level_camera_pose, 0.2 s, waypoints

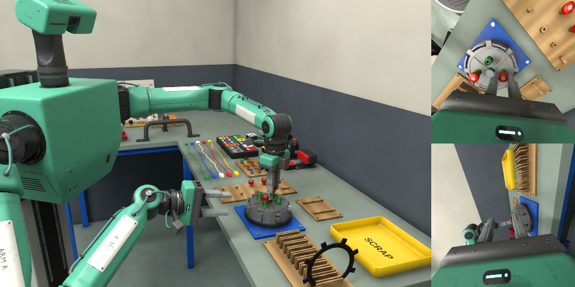R 24 438 775, 95 16 26, -16 99 -5, 40. L 186 481 958, 0 100 0, 64 0 76, 21. Base. Camera 585, 0 33 95, 100 0 0
R506609444595516526484599495040 L546620490500600500564500576021 B500500500

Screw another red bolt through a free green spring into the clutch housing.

R506609444595516526484599496040 L546620490500600500565500576015
